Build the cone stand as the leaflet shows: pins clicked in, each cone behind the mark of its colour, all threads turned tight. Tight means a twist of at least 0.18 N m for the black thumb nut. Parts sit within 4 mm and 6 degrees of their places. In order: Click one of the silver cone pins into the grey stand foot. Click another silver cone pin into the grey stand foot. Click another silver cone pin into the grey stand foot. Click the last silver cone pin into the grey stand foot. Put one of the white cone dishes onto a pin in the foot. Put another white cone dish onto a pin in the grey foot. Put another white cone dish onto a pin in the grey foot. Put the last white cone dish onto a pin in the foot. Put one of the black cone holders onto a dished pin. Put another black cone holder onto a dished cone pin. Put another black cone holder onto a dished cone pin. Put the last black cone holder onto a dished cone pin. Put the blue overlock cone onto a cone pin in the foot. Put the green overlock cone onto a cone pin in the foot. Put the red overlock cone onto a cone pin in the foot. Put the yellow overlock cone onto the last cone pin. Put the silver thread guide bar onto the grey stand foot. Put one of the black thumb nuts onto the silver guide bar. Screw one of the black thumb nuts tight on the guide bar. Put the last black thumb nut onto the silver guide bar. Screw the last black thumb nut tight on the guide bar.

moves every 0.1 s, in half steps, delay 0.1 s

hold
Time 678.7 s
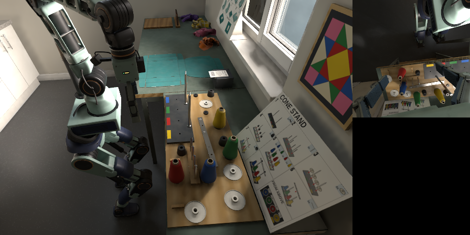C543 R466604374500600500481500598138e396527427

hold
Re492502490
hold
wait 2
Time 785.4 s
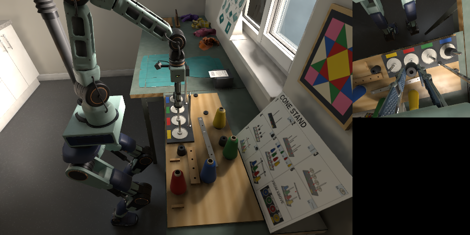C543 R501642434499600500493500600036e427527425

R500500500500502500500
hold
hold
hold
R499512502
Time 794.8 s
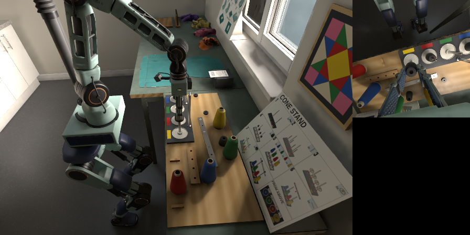C543 R502644411499600500494500600035e429527423

R501524498499500497500e513504517
R500536500
R499548502
R500554500
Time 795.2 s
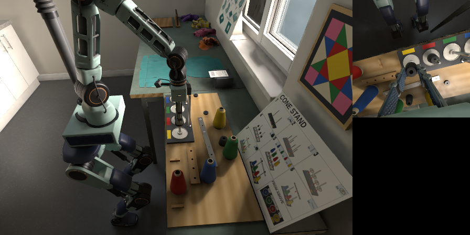C543 R502651411500600500494500600035e433528427

R500550500
R500540500500500500500
R500530500
R500520500
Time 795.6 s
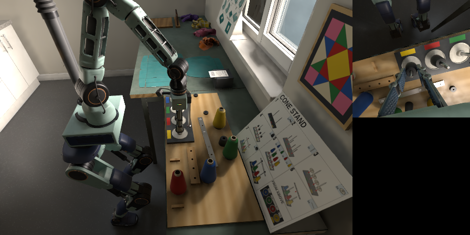C543 R502661411499600500494500600035e441531432

R500512500
hold
hold
R500500500500500500516
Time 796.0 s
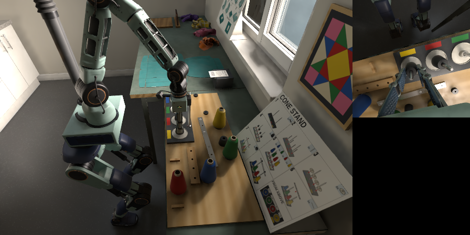C543 R502664411499600500494500600035e443532433

hold
hold
hold
hold
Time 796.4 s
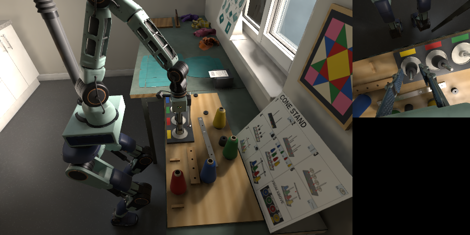C543 R502664411499600500494500600051e443532433

hold
R500478500
R503452499
R510430492
R522424483500502500503
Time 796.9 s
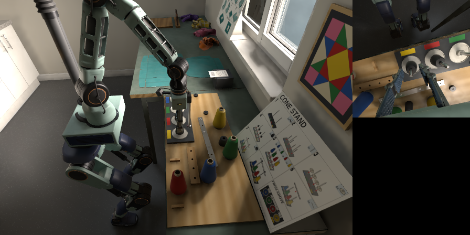C543 R502658411500600500494500600051e439530431

R540442468500514500500
R556470454499528502500
R570492446499534502500
R580502445500534500500e592542530
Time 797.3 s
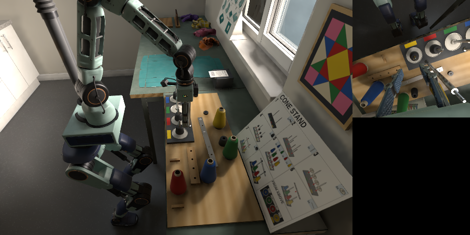C543 R510646404499600500505500600054e440530430

R590512456500534500500
R593520474498534499500
R594524491498534499500
R590528505499532497500
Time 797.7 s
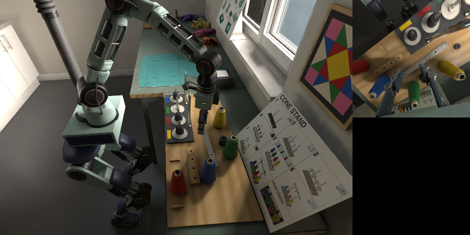C543 R529648395498600500531501595054e460541435

R580528511499528497500
R566524514499522497500
R551518512499516497500
R535512507501512498500
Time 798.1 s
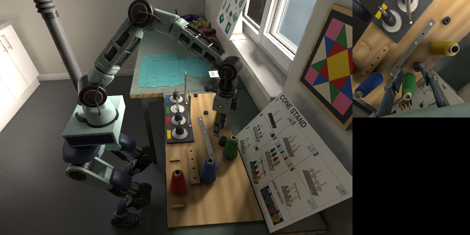C543 R546654397498600500550501586054e475553436

R523508504501508498500
R512506503501504498500
R505502503
hold
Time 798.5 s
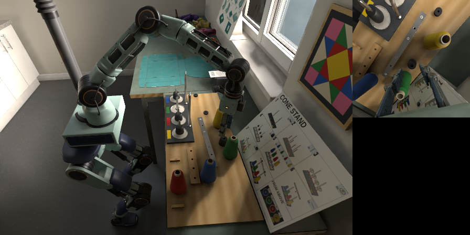C543 R552656398499600500556501583054e479557436

hold
hold
hold
R500518500
R500538500e514518508
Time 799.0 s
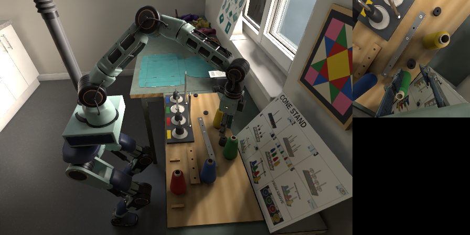C543 R552656398499600500556500583054e479557436

R500550500
R500550500
R498542499
R499532497
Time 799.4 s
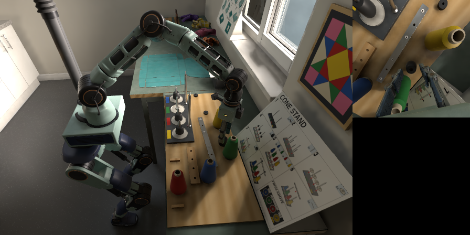C543 R552667398499600500556500583054e482561437

R500520500
R500510500
R500504500
hold
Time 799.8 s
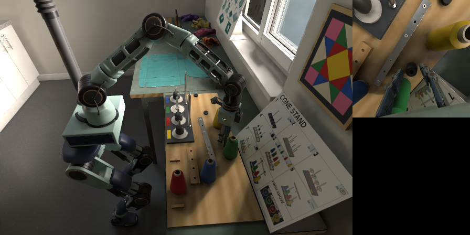C543 R552671398499600500556500583054e484563437

hold
R500498500500500500473
hold
hold
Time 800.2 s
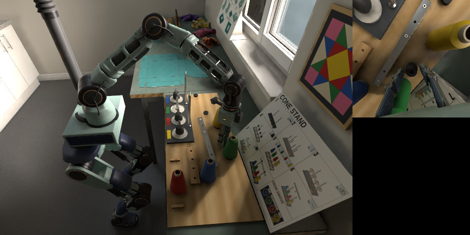C543 R552671398499600500556500583051e484563437

hold
hold
hold
hold
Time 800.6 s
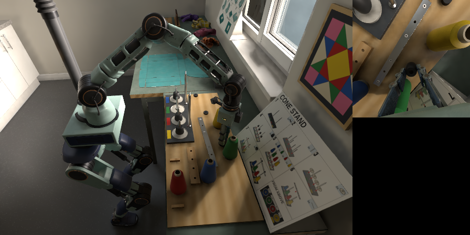C543 R552671398499600500556500583035e484563437

R500500500500500500490
hold
hold
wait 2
R501478503
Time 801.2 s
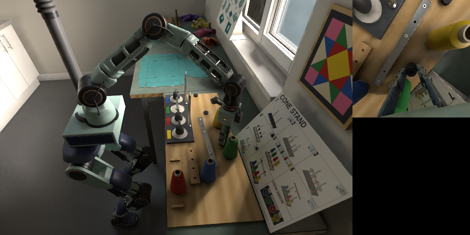C543 R552671398499600500556500583035e484563437

R499454509500498500500
R496434526500492500500
R493424543500486500500
R491416550500484500500
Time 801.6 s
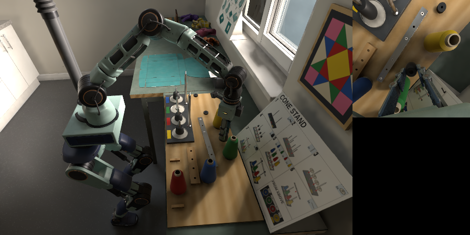C543 R552662400499600500554500584035e480559438

R489412554500482500500e458464519
R489414554500480500500
R487420557499480502500
R473430561501480503500
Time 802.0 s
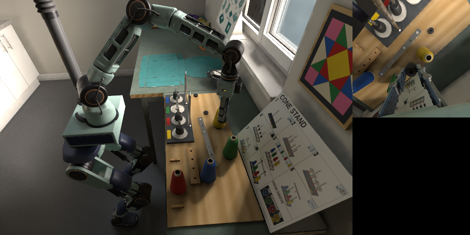C543 R550643412500600500542500591035e470550442

R457448568502480501500
R439474566502480501500
R426498565500480500500
R421514562499480502500
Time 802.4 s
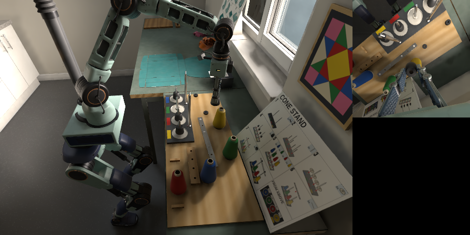C543 R541631426500600500527500596035e457541444

R420520559501482503500
R421522558501482503500e437474492
R418522558502482501500e439476489
R421520558502482501500
